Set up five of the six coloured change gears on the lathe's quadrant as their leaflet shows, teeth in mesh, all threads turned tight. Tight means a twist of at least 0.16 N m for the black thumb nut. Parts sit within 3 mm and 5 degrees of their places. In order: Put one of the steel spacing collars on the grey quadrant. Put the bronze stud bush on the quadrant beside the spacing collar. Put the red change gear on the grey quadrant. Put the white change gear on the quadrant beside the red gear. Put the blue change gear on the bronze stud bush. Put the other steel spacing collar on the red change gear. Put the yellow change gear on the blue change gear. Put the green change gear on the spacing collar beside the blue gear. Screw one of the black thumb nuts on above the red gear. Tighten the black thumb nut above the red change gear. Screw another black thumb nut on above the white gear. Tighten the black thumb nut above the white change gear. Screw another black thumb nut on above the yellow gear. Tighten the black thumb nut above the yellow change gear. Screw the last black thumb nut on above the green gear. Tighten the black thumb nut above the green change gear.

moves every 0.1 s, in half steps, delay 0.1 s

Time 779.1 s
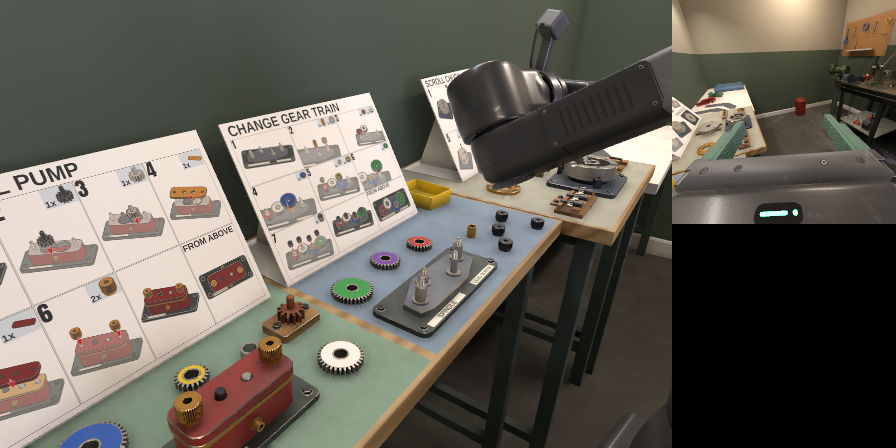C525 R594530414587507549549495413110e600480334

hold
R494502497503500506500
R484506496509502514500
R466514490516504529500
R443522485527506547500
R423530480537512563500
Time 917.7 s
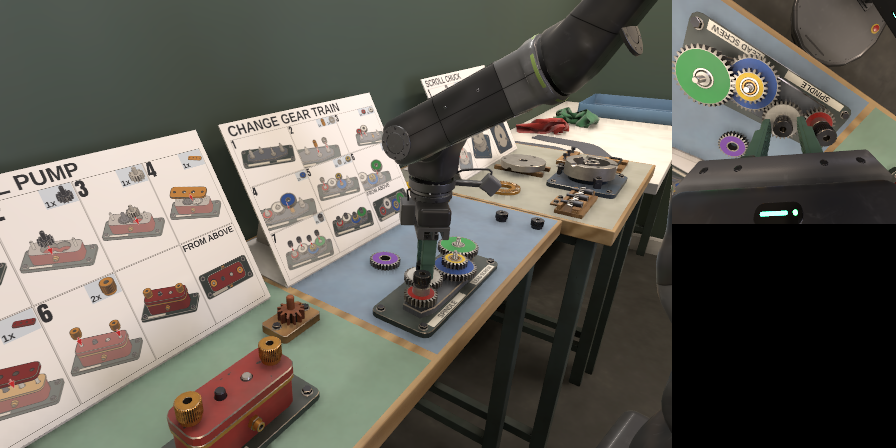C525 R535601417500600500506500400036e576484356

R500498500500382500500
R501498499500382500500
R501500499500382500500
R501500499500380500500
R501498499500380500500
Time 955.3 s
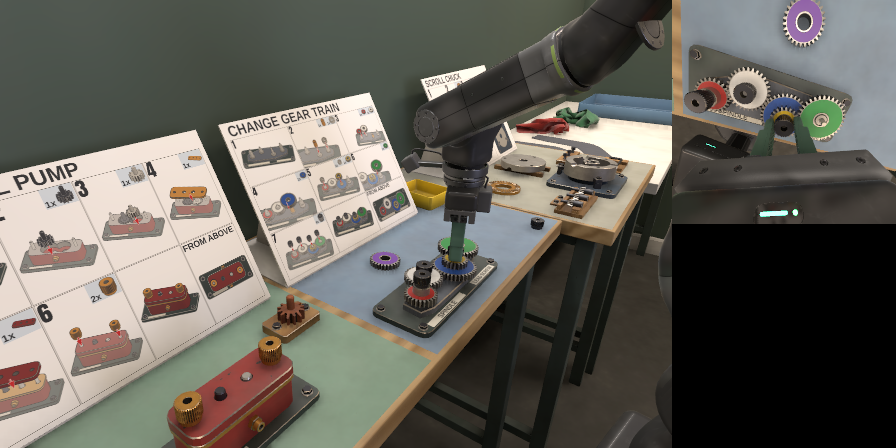C525 R550598425500600500532500595026e581483358

hold
hold
R501500499500502500517
hold
hold
hold
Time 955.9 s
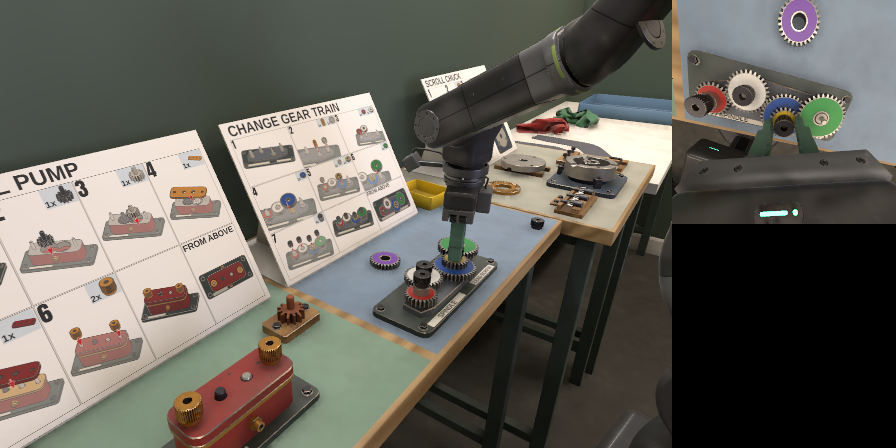C525 R550598425500600500534500594041e581483357

R500498500
hold
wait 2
R501494499
R501486499500498500500
R509474505500492500500
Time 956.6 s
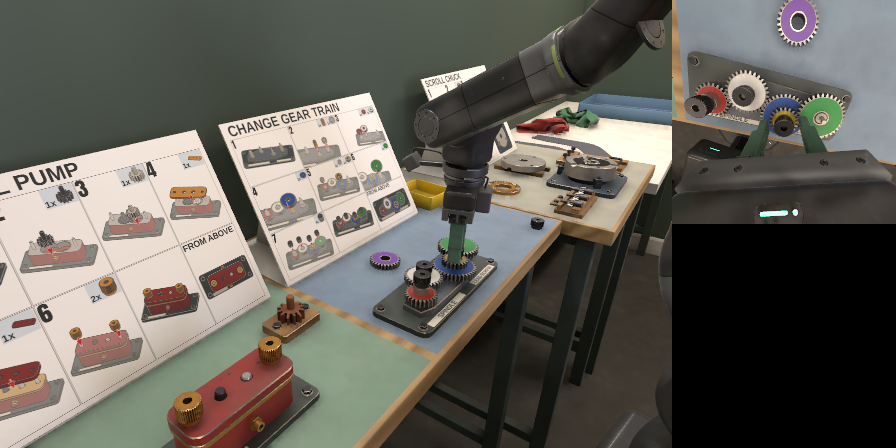C525 R550597425500600500535500594043e581483357

R517464514500482500500
R533462532500460500500
R551468548500442500504
R567478563500426500500
R577488570500416500500
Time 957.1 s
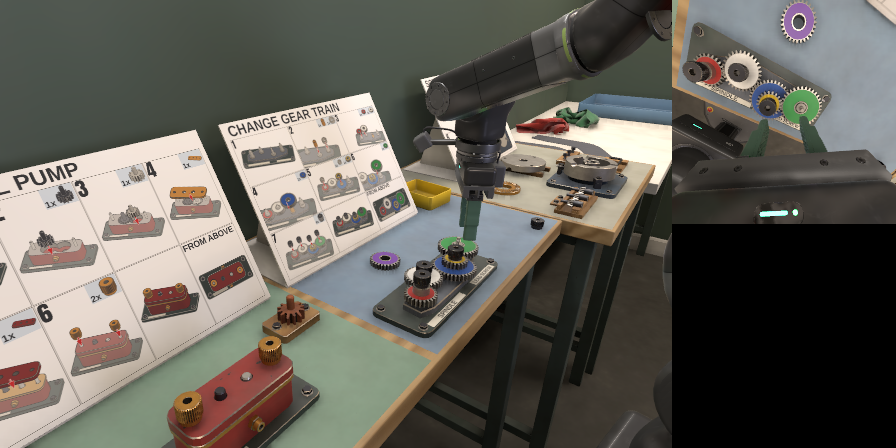C525 R557589432500600500507500600043e584483357

R580496575501410499500
R580498575501410499500
R581500574501410499500
R581500574501410499500
R579506574501410499500
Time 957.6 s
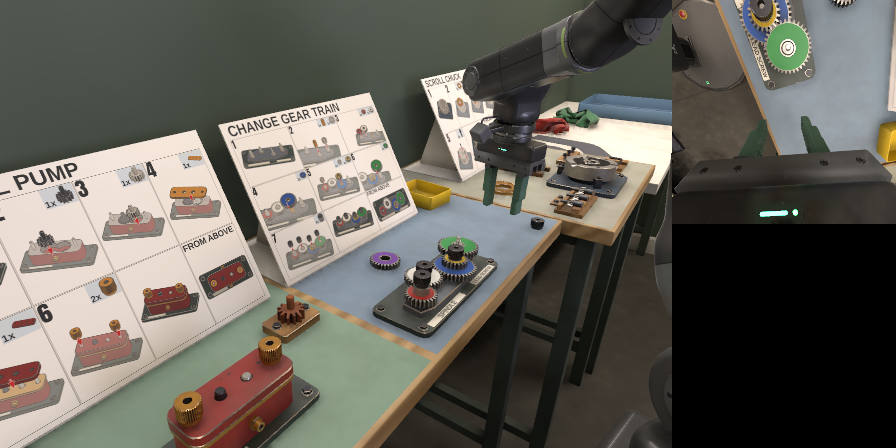C525 R579588452499600500431500573047e587486370

R577514573501410499500
R577526570501410499500
R574534567501410499500
R564536560501418499500
R554532551501432499500
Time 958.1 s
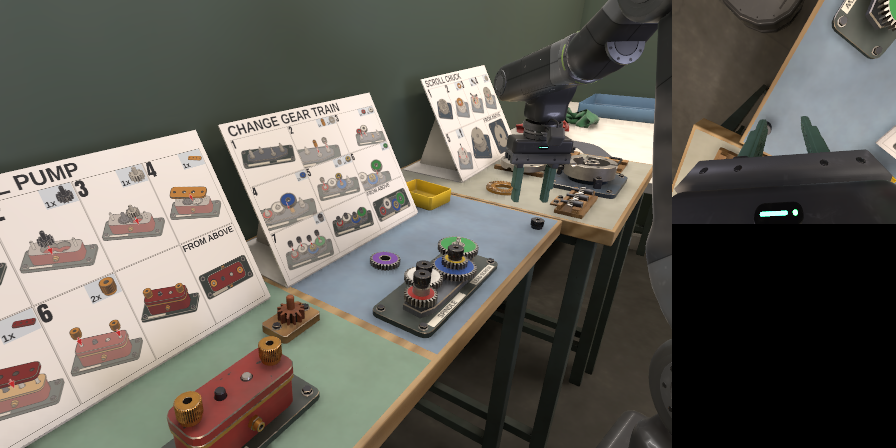C525 R600593473500600500400500496047e592494389

R539522534501452499500
R523512519500470500500
R510504507500486500500
hold
hold
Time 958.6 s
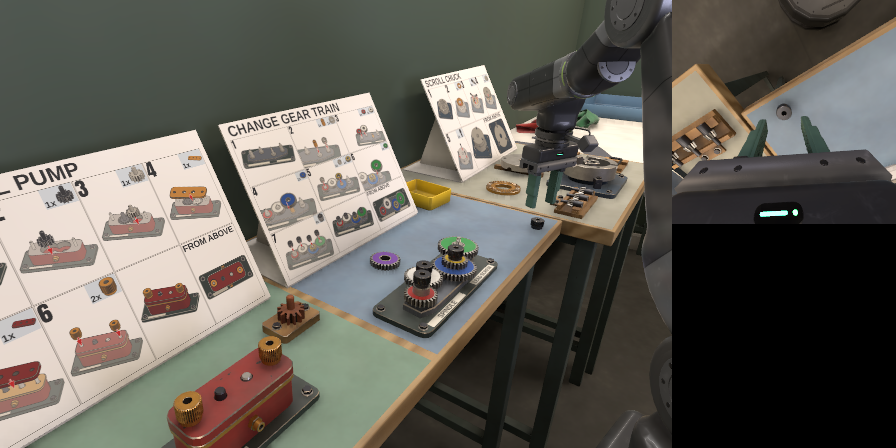C525 R609599482500600499410499457047e596501399

hold
hold
hold
R498496496
hold
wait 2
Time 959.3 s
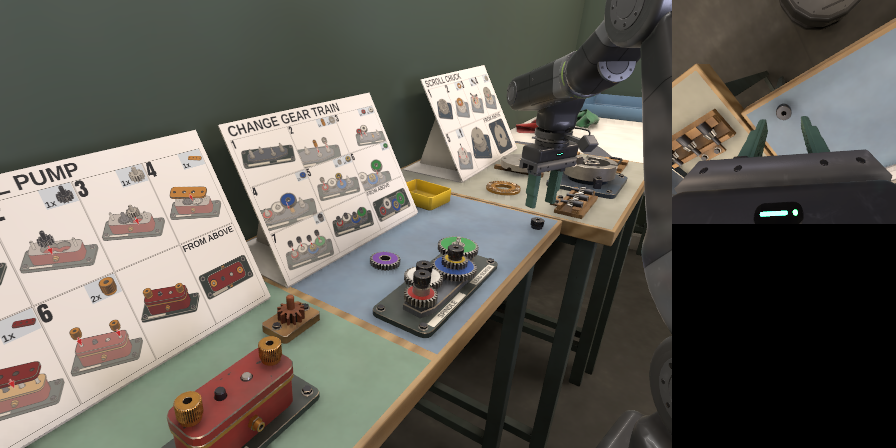C525 R609599482500600500409500458047e596500399

R500508497
R500516497
R499528499
R499538499
R499540499
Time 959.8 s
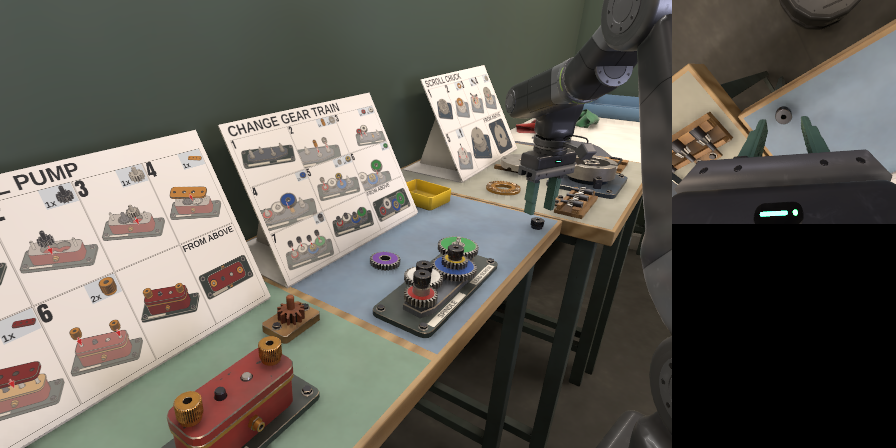C525 R609604482500600500409500458047e596502400

R500534497
R500522497
R500512497501498499460
R500504497501498499460
R500500497500500500460
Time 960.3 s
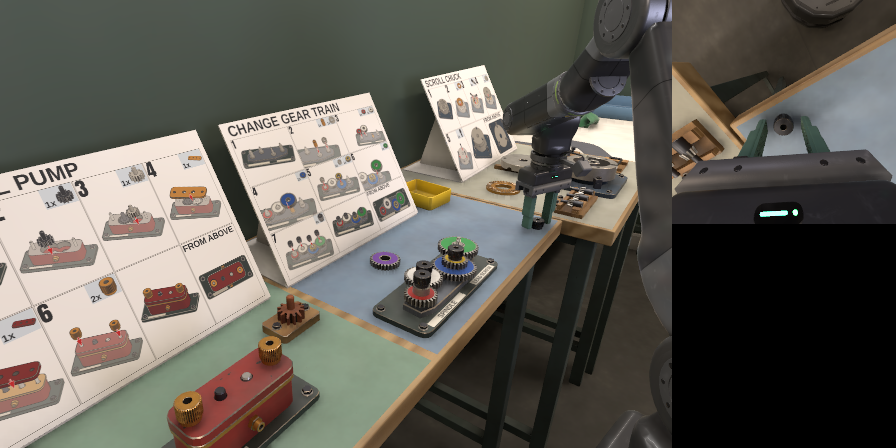C525 R609611482500600500410500457047e595504403

hold
R500498497501500501472
hold
R500498497500500500500
hold
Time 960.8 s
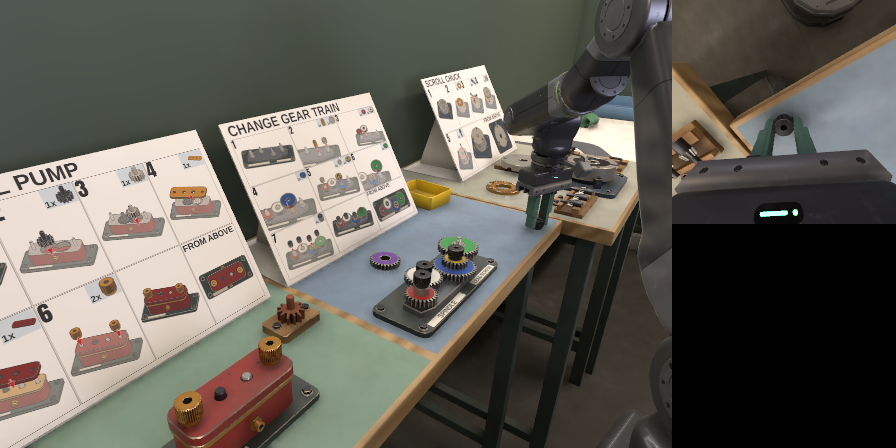C525 R609611482500600500410500457025e596504403

hold
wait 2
R497490497500498500500
R496482496500494500500
R488472486500478500500
R480462478500460500500
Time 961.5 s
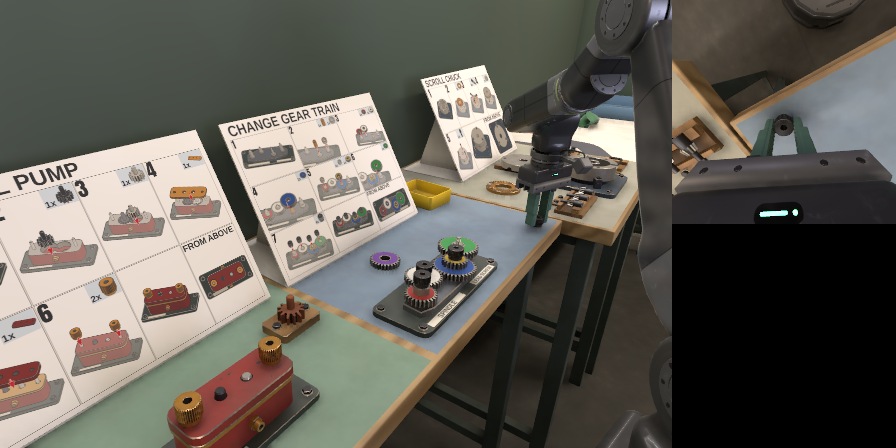C525 R608609481500600500412500453025e595503403

R467452468500438500500
R456452459500420500500
R449452455500412500500
R448456453500408500500
R446464452500406500500
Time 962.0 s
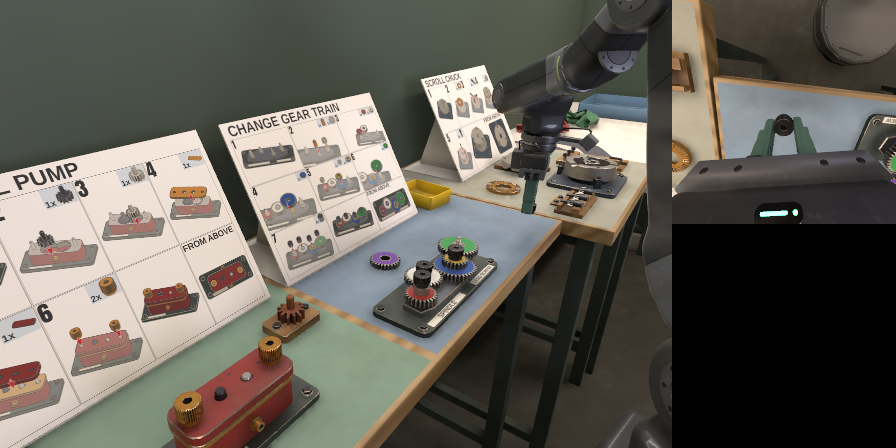C525 R597597472500600500461500408025e592496391

R446474449500406500500
R443484447500406500500
R439492445500406500500
R437496444500406500500
R439498445499406501500
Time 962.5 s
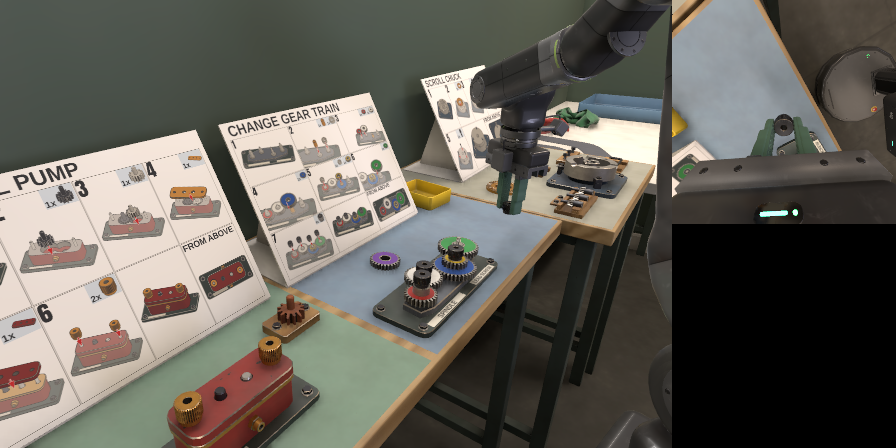C525 R582592458501600500548500412025e587489378

R439498445499406501500
R439498445500406500500
R437498444500406500500
R439498445499408501500
R446500449499416501500
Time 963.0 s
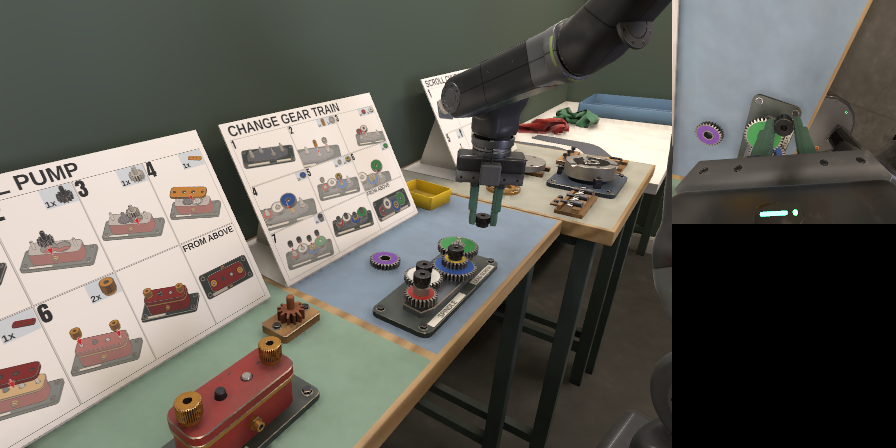C525 R565592443501600500599500483025e584485367

R455498457500428500500
R468498470500450500500
R481498482500470503500
R491500492500486503500
hold
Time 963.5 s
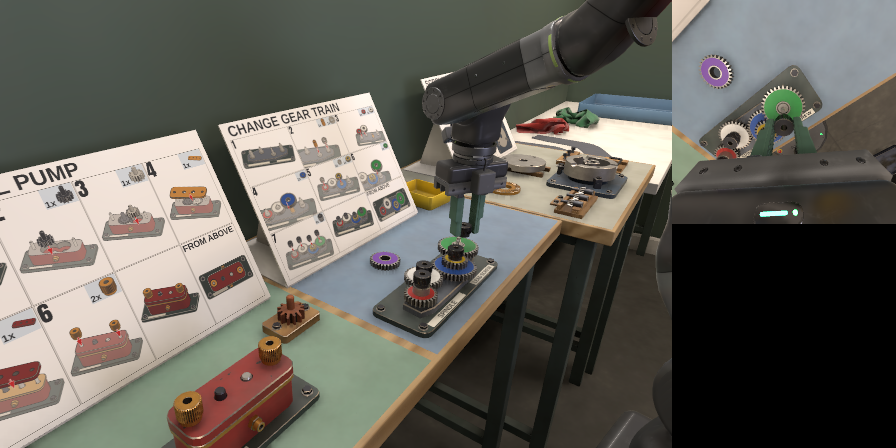C525 R555592434500600500595500533025e582484361

hold
R501498499
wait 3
R503500500
hold
hold
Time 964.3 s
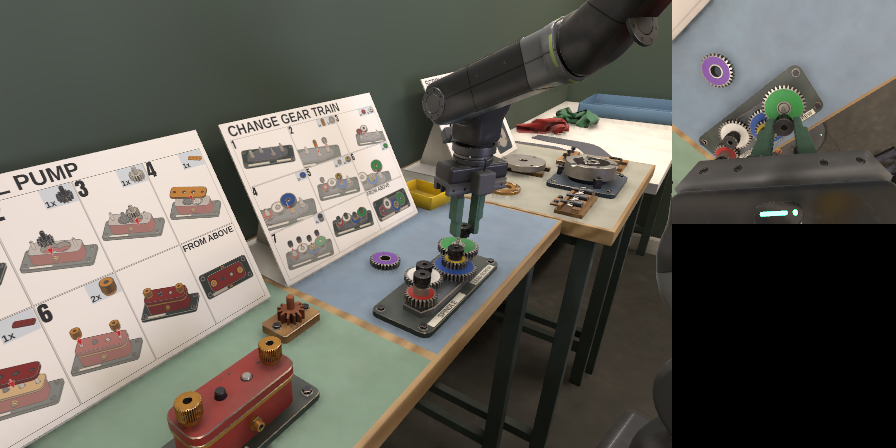C525 R555592434500600500594500533025e582484361

hold
R500498500
R500498503
R497500506
R496502510
R496504510
R499506507
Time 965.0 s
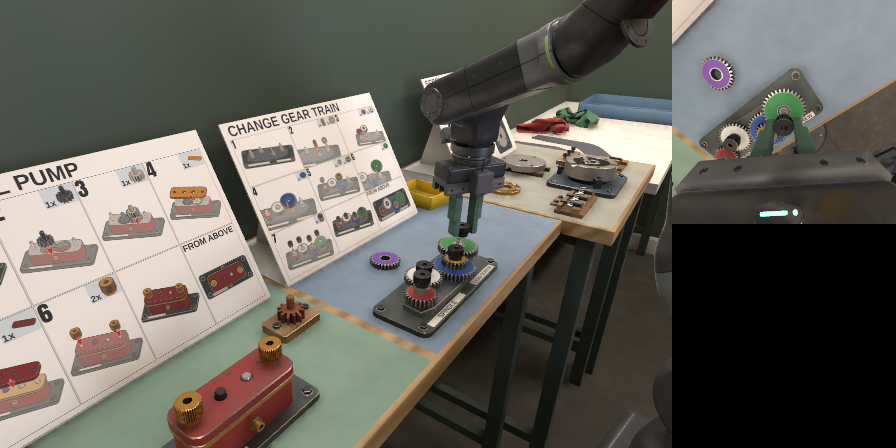C525 R555593436500600500594500533025e581484362

R500510503
R500514500
R499514499
R499510499
R501506499
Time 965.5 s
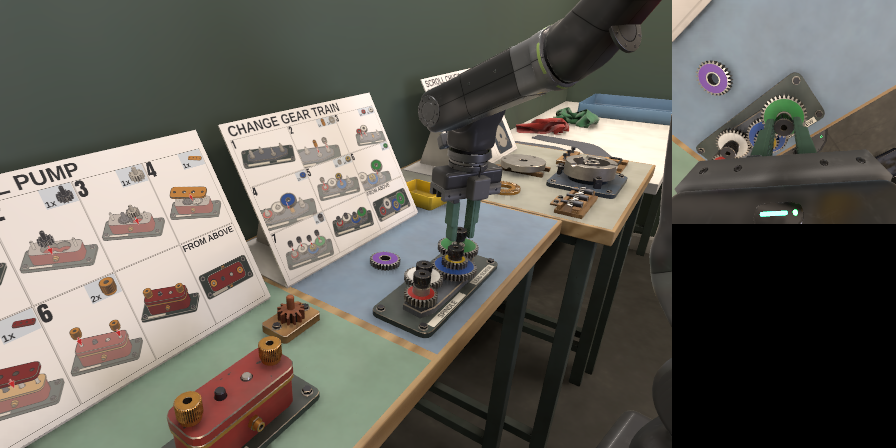C525 R554596437500600500594500533025e580485365

R501504499500508500500
R500500500500550500500
R500500500500594500500
R500500500500614500500
R500500500500618500500
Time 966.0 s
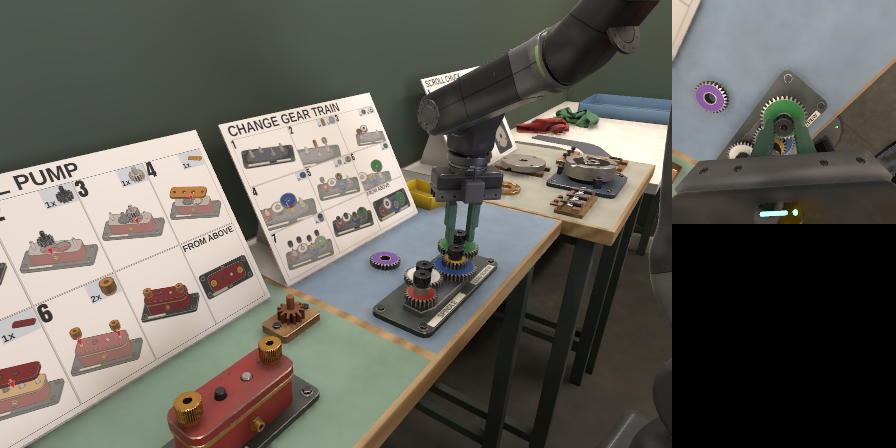C525 R554597437500600500600500497025e580486365

R500500500500620500500
R501500499500620500500
R501500499500618500500
R503500500500618500500
R504500498500620500500
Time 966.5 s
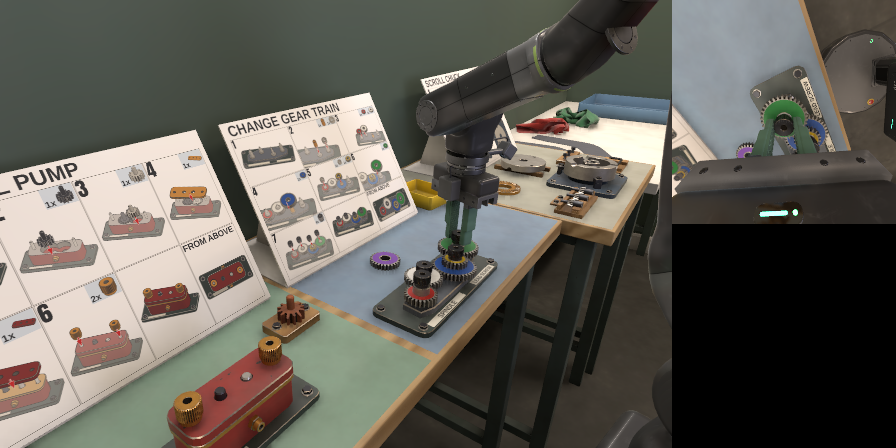C525 R554597437500600500541500409025e579486365

R504500498500620500500
R503500497500618500500
R504500496500618500500
R504500496500620500500
R504500496500620500500
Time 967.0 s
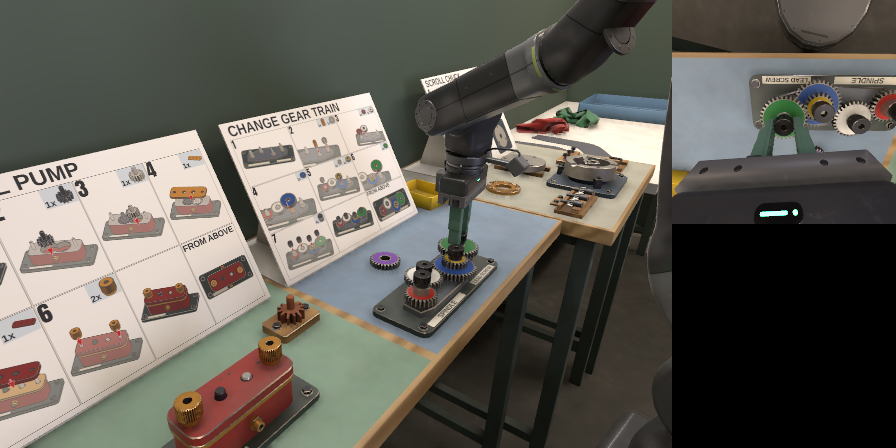C525 R554597438500600500435500424025e579486366

R504500496500620500500
R503500494500618500500
R503500494500618500500
R503500494501620501500
R501500493501620501500
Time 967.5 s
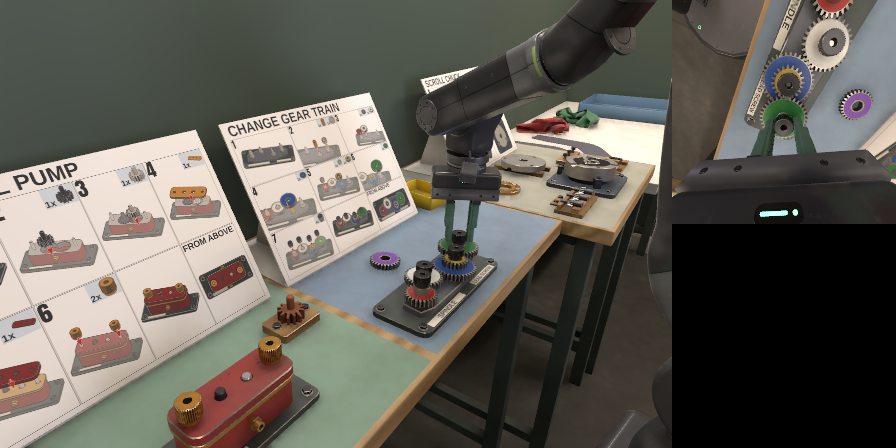C525 R554597438500600500403500526025e579486366

R500500494499618501500
R500500494499618501500
R500498494501618501500
R500498494501618501500
R498498496501620501500
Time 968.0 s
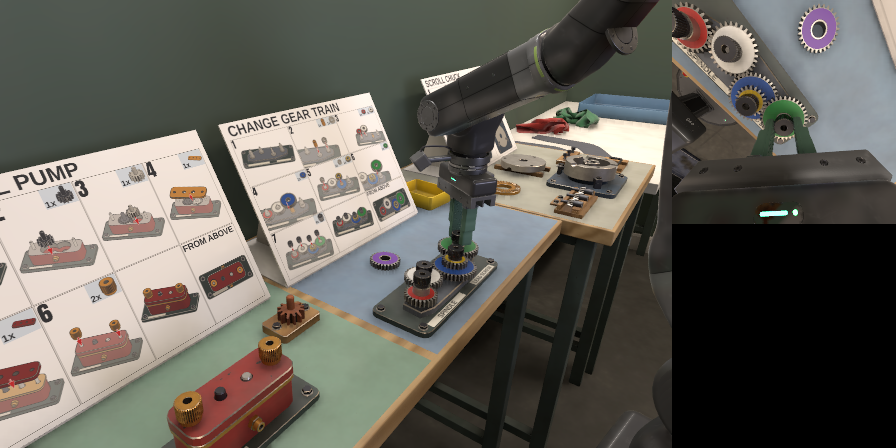C525 R555597438500600500482500598025e580486366

R498498496501620501500
R498498496501610501500
R497498497501568501500
R499498499500524500500
hold
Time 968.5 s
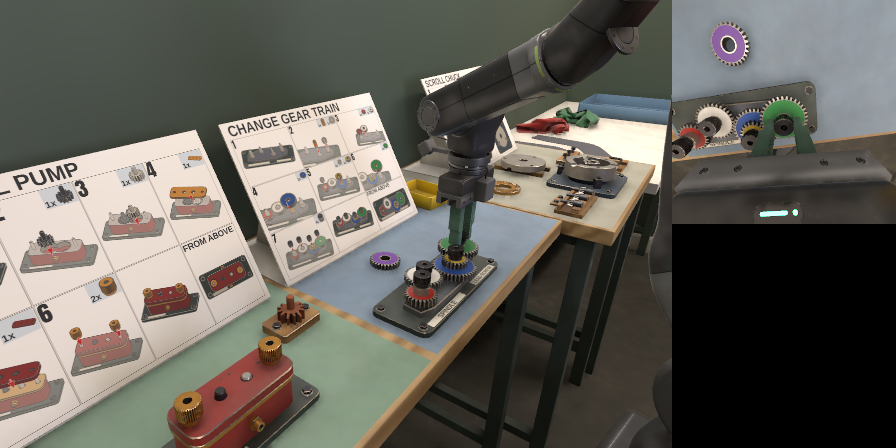C525 R555597437500600500570500571025e580486365

R499498499501500501500
hold
hold
R499498499500500500511
hold
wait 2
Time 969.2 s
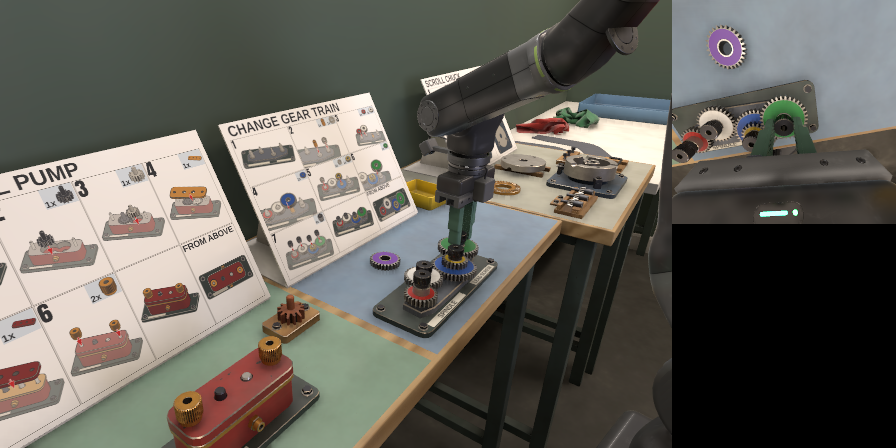C525 R555597437500600500572500569025e579486365

hold
hold
R501500499500490500500
R501500499500450500500
R501500499500406500500
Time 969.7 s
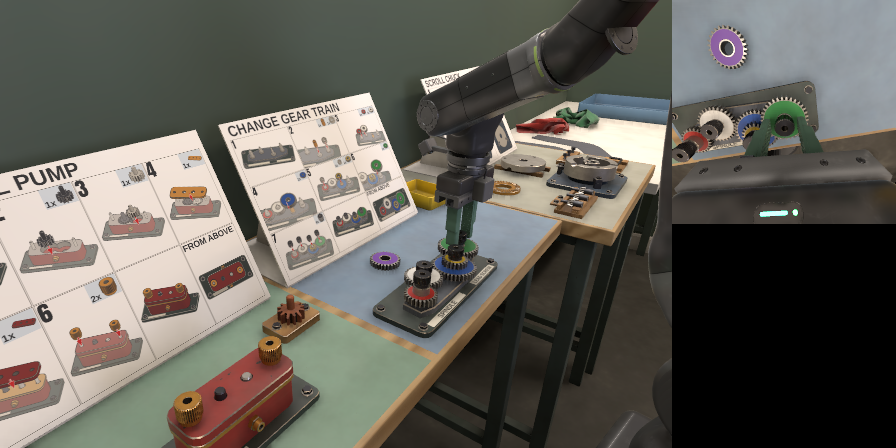C525 R554597437500600500570500571036e579486365

R501498499500386500500
R501498499500382500500
R500498497500380500500
R500500497500380500500
R501500499500382500500
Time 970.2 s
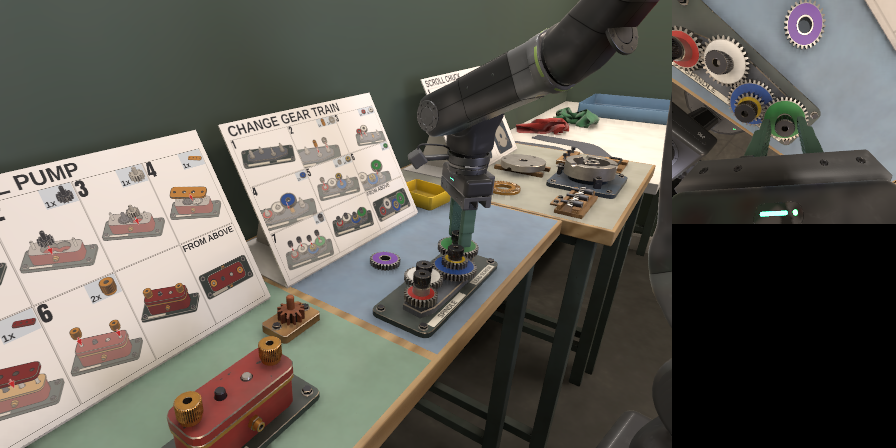C525 R554597437500600500476500597036e579486365

R501498499500382500500
R500498500500382500500
R500500500500382500500
R501500499500382500500
R500498497500382500500
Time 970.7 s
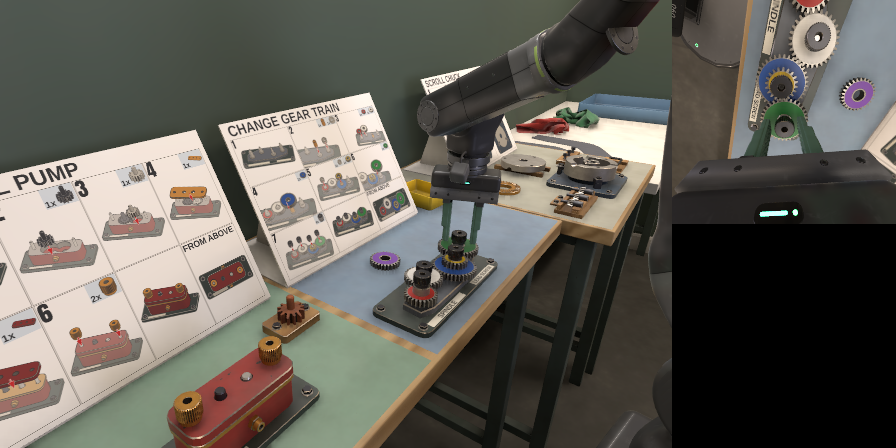C525 R554597437500600500402500521036e579486365

R500498497500380500500
R501498499500380500500
R501500499500382500500
R500500500500382500500
R500498500501382499500
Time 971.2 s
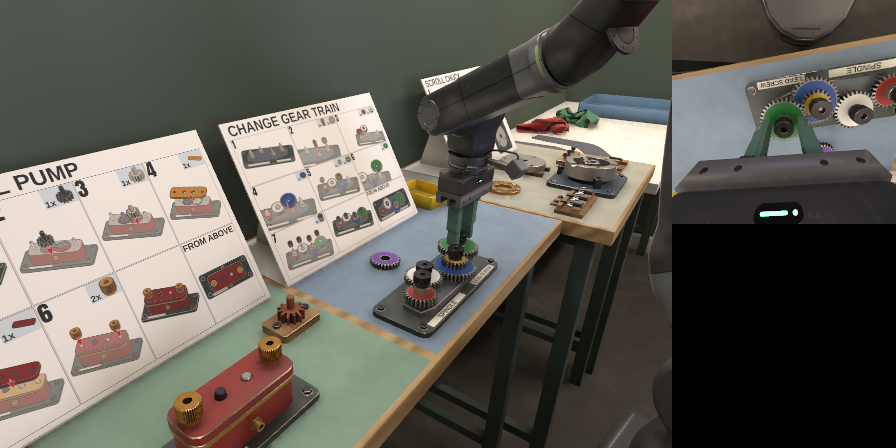C525 R555597437500600500439500421036e580486365

R501498499501382499500
R500498497500382500500
R500500497500382500500
R501500499500382500500
R501498499500380500500
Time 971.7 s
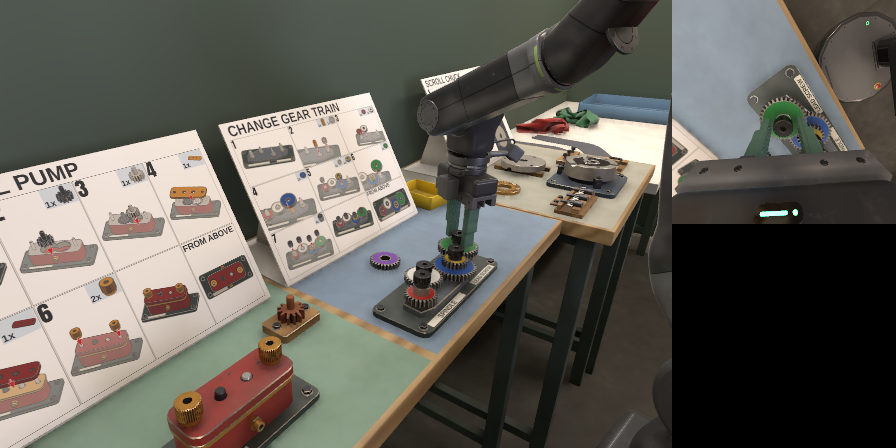C525 R554597437500600500545500411036e579486365

R500498500500380500500
R499498499500382500500
R500500497500382500500
R501500499500390500464
R501498499501432501500
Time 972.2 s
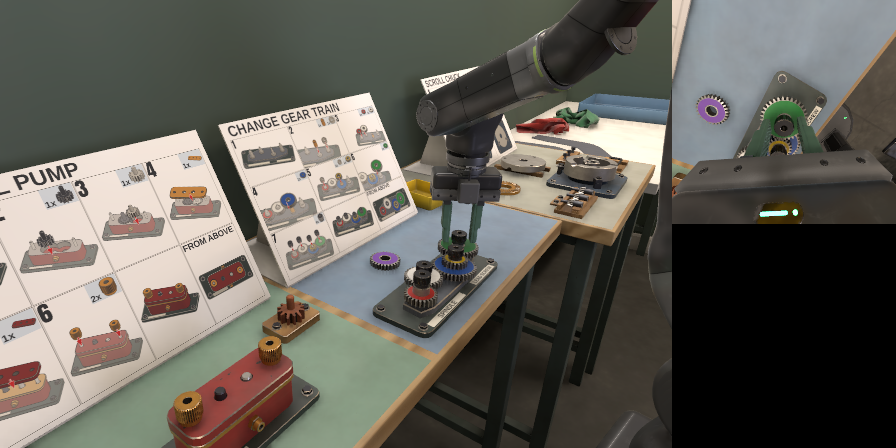C525 R554597437500600500600500502036e579486366

R501498499501476501500
R501498499500496500500
hold
hold
R501500499500508500500
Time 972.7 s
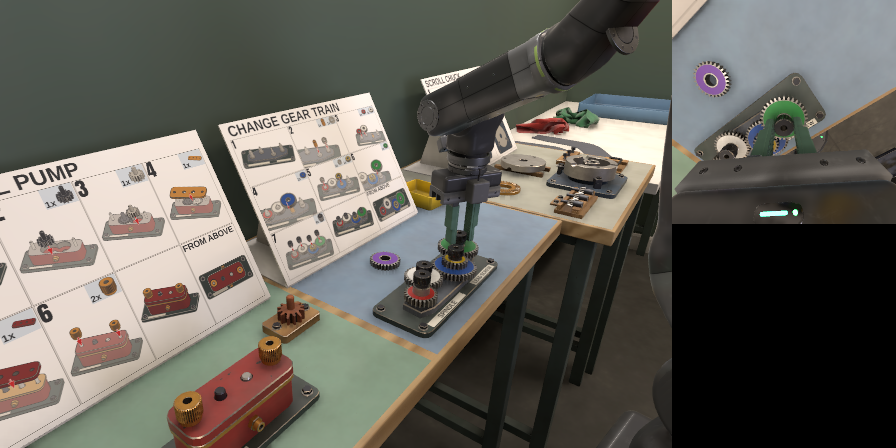C525 R554597437500600500595500532025e580486365

R501500499500550500500
R501500499500596500500
R501500499500614500500
R501500499500618500500
R501500499500620500500
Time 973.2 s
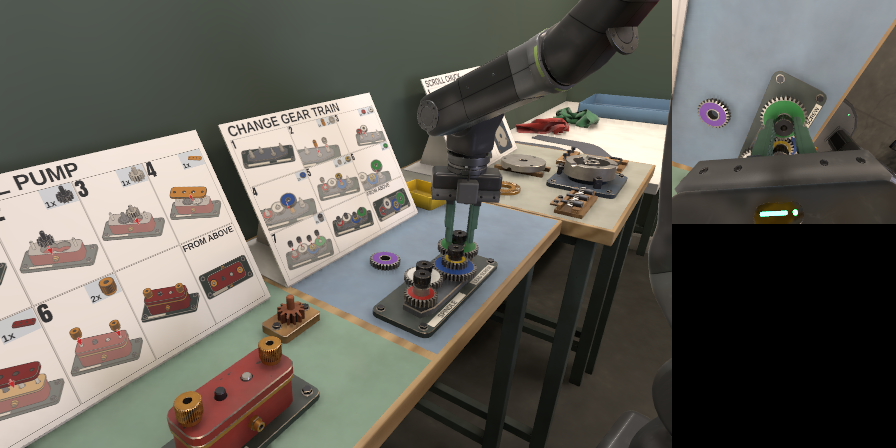C525 R554597437500600500597500474025e580486365

R501500499500620500500
R503500497500618500500
R504500498500618500500
R503500497500618500500
R504500496500620500500
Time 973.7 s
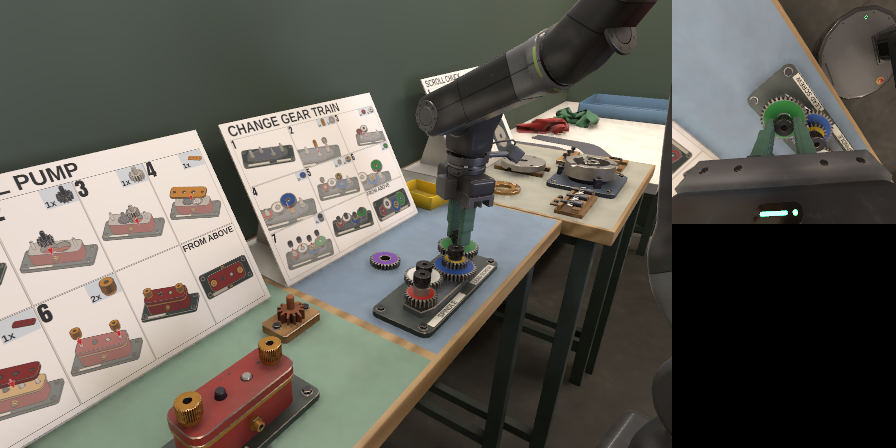C525 R554597438500600500518500402025e579486366

R504500496500620500500
R504500496500618500500
R504500496500618500500
R503500494500620500500
R503500494500620500500
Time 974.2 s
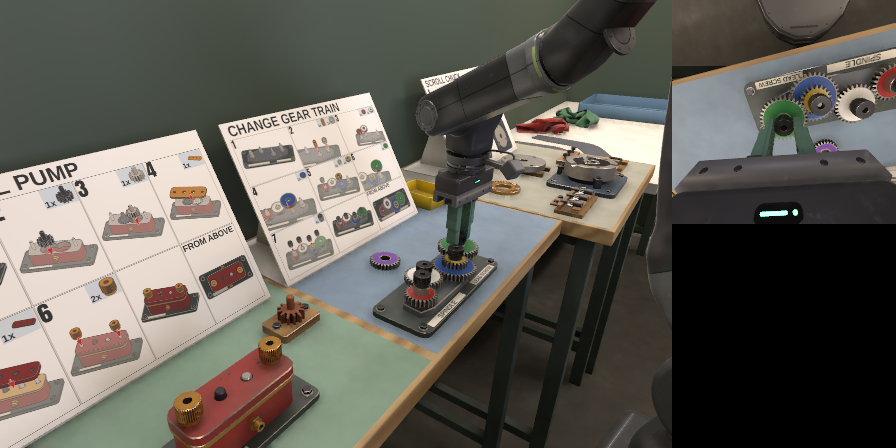C525 R554597438500600500419500441025e579486366

R503500494500618500500
R503500494500618500500
R501500493500620500500
R501500493500620500500
R500500494500618500500
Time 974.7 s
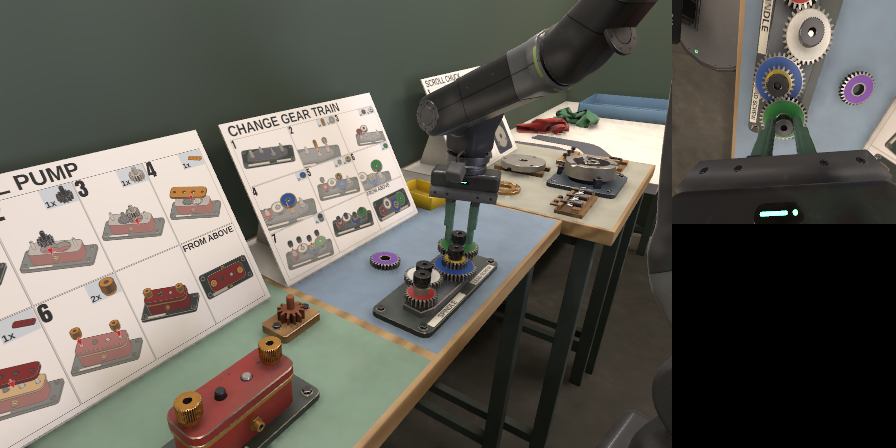C525 R555597438500600500412500548025e579486366

R500500494500618500500
R500500494500618500500
R498500496500620500500
R498500496500620500500
R498500496500618500500
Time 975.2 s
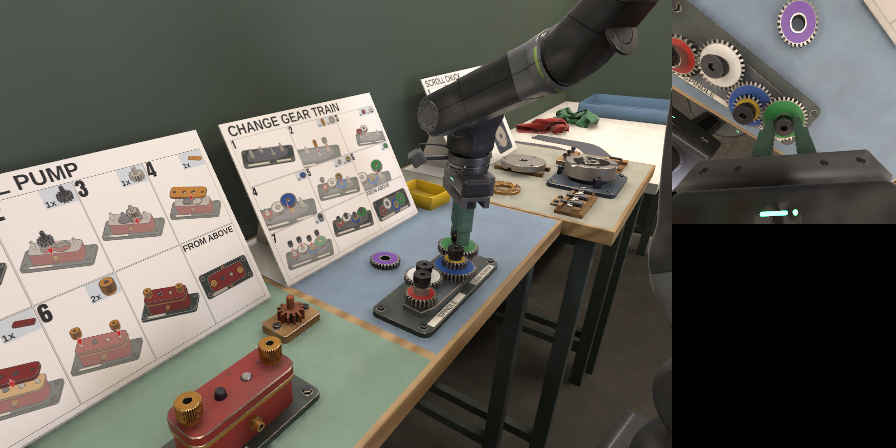C525 R555597438500600500505500600025e579486366

R498500496500610500500
R500500497500570500500
hold
hold
hold
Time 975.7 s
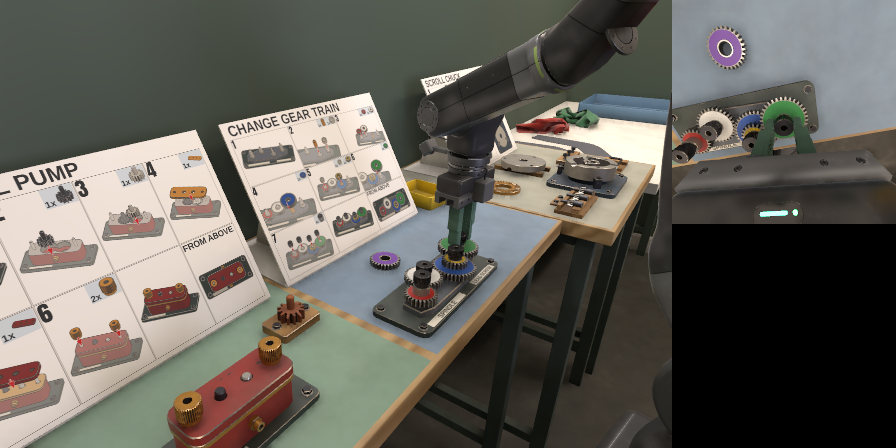C525 R555597437500600500572500569025e579486366

R499500499500500500511
hold
hold
hold
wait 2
R501498499500474500500
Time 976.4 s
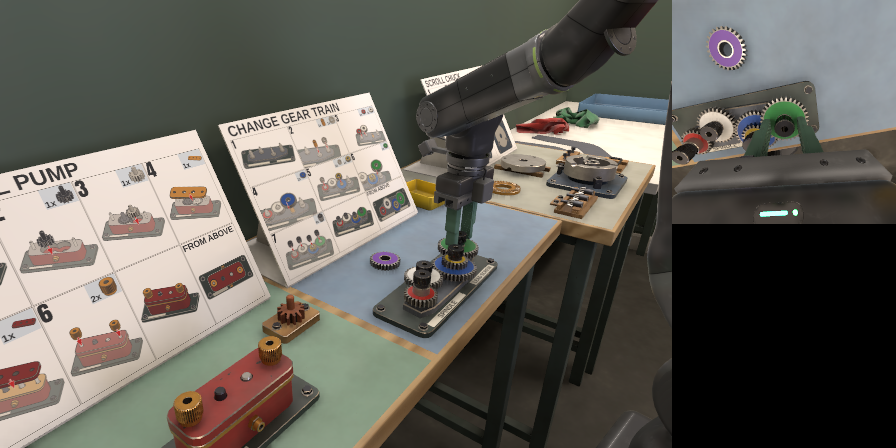C525 R554598437500600500572500569036e579486366

R501498499500426500500
R501498499500392500500
R501500499500382500500
R500500497500382500500
R500498497500382500500
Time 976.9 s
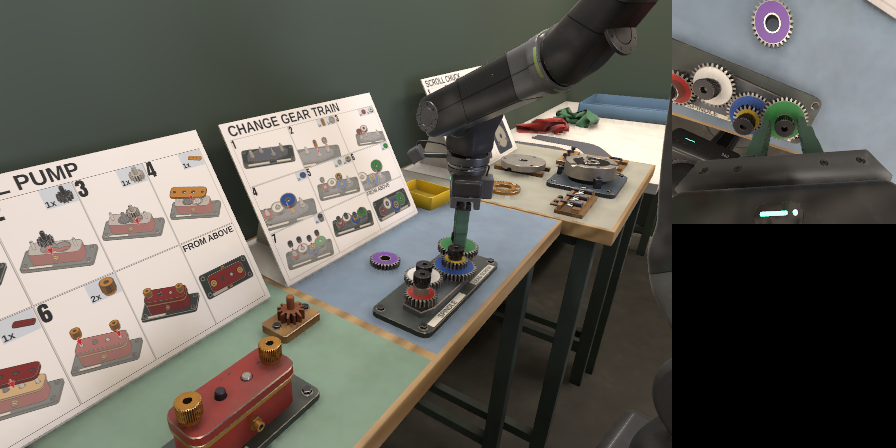C525 R554597437500600500510500599036e579486366

R501498499500380500500
R501500499500380500500
R501500499500382500500
R501498499500382500500
R501498499500382500500
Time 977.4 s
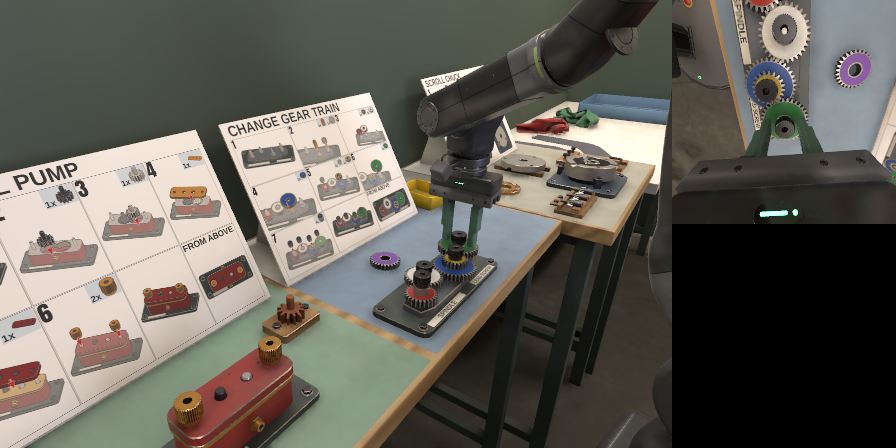C525 R554598437500600500415500552036e579486365

R499500499500382500500
R499500499500382500500
R501498499500380500500
R501498499500380500500
R501498499500382500500
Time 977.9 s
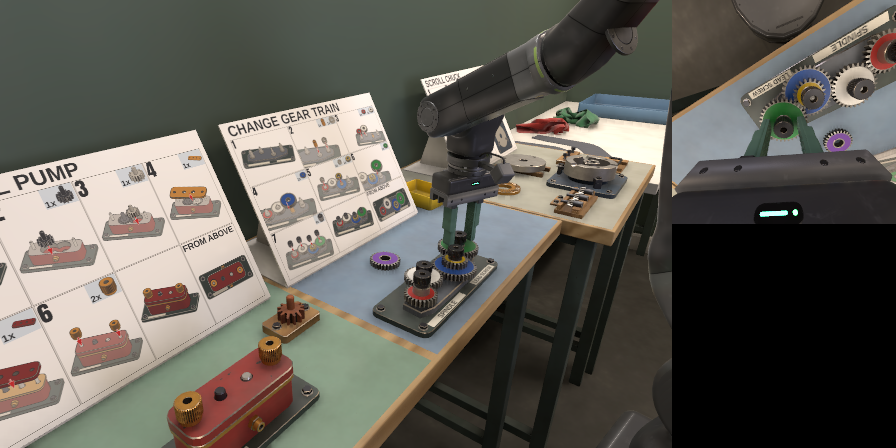C525 R554598437500600500416500446036e579486366

R501500499500382500500
R501500499501382499500
R499498499501382499500
R499498499500380500500
R501500499500380500500
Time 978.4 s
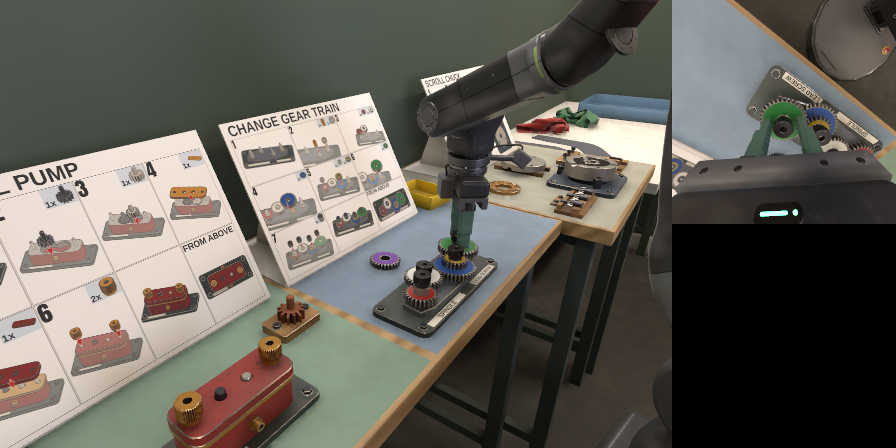C525 R554597437500600500512500401036e579486366

R501500499500382500500
R501498499500382500500
R501498499500382500500
R501498499500382500500
R500498497500380500500
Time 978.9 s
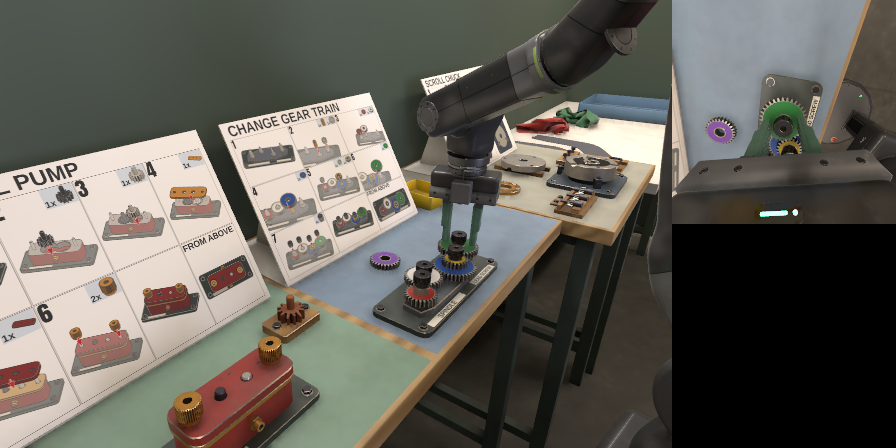C525 R555598437500600500595500468036e579486366

R500500497501408501464
R501500499501456501500
hold
hold
hold
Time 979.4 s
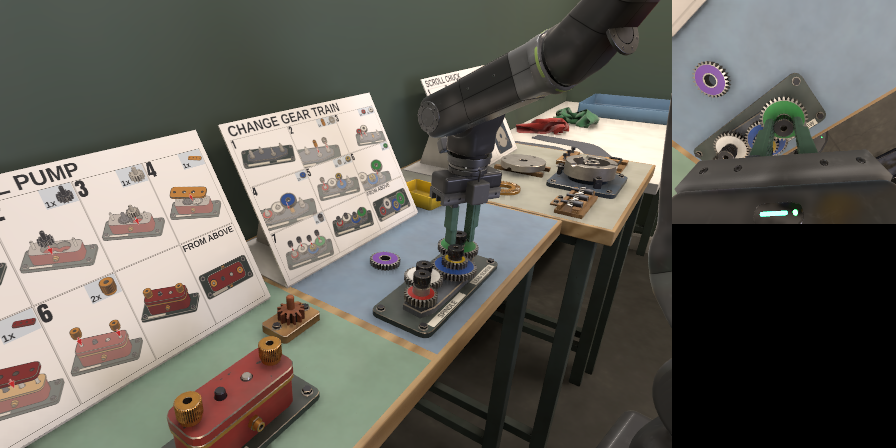C525 R554598437500600500595500532026e580486365

hold
R500498500500526500500
R500498500500574500500
R500498500500608500500
R501498499500618500500
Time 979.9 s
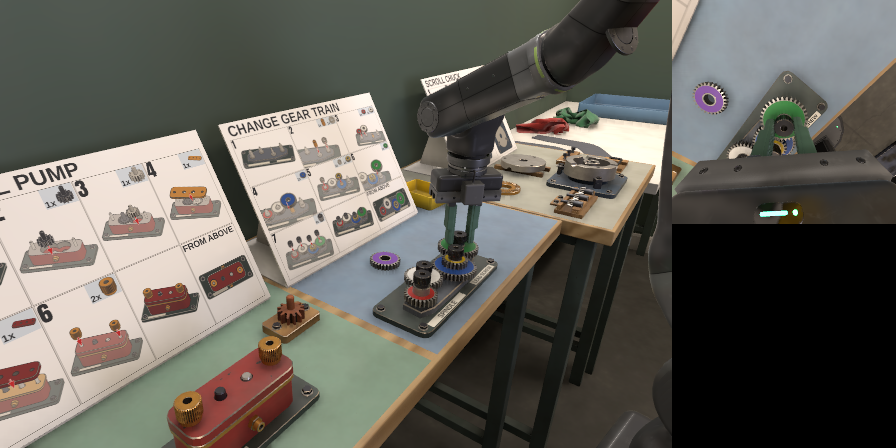C525 R554598437500600500600500496026e579486365

R501498499500620500500
R501498499500620500500
R503498500500620500500
R504498498500620500500
R504498498500620500500
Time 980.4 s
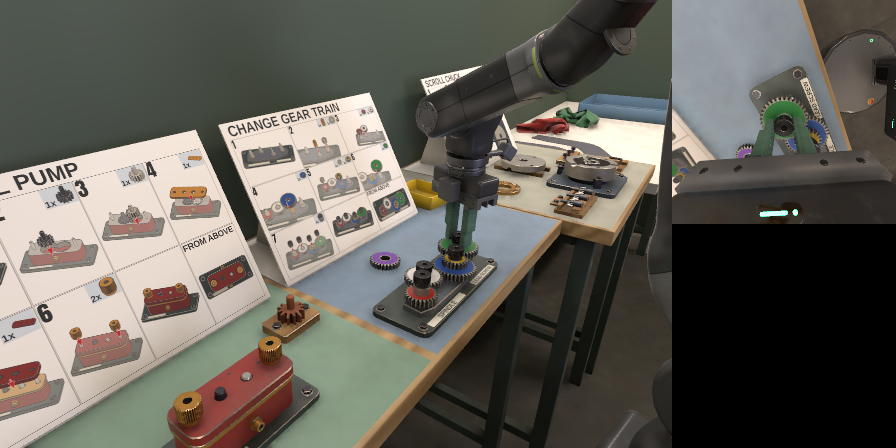C525 R554598438500600500540500408026e579486366

R503498497500620500500
R504498496500620500500
R504498496500620500500
R504498496500620500500
R504498496500620500500
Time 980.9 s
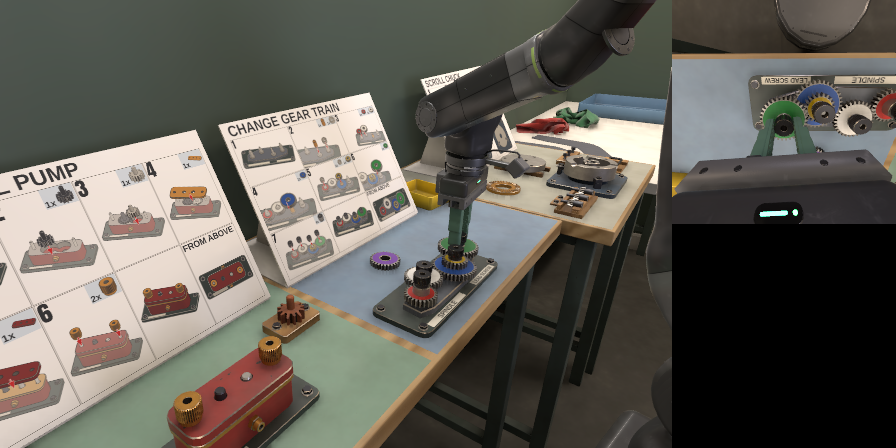C525 R554598438500600500434500425026e579486366

R503498494500620500500
R503498494500620500500
R503498494500618500500
R501498493500618500500
R501498493500620500500
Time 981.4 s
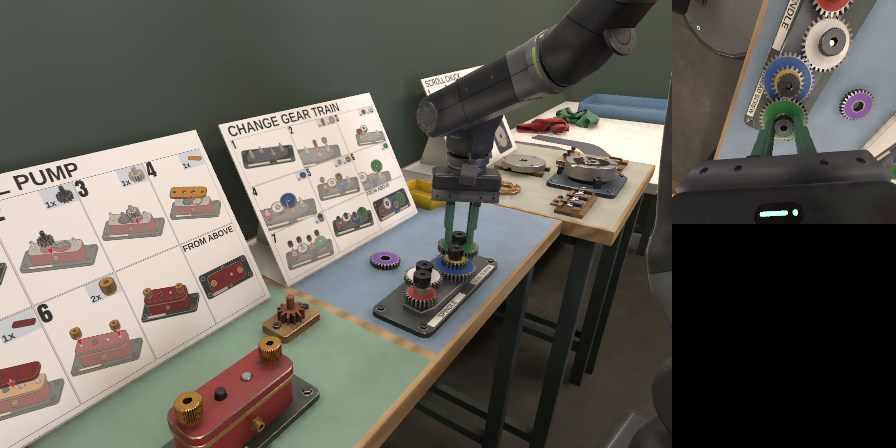C525 R554598438500600500404500526026e579486366

R500498494500620500500
R500498494499620501500
R500498494499620501500
R500498494500620500500
R498498496500620500500
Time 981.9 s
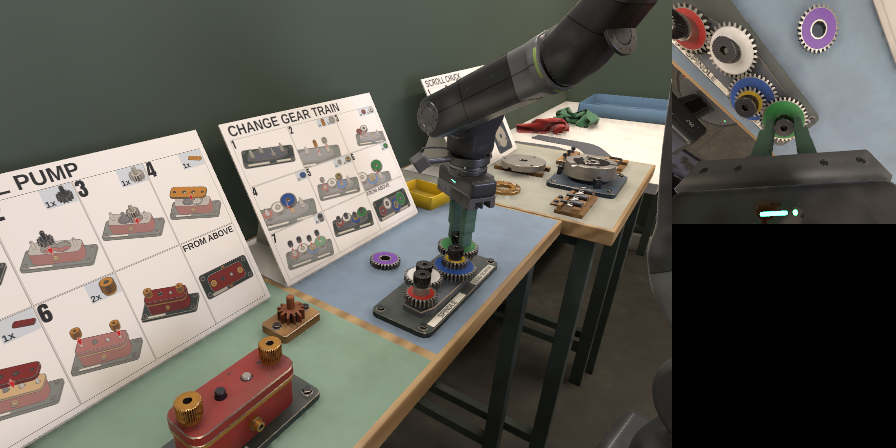C525 R555598438500600500483500598026e579486366

R498498496500620500500
R498498496501620501500
R500498497501592501510
R499498499500544500500
R499498499500512500500
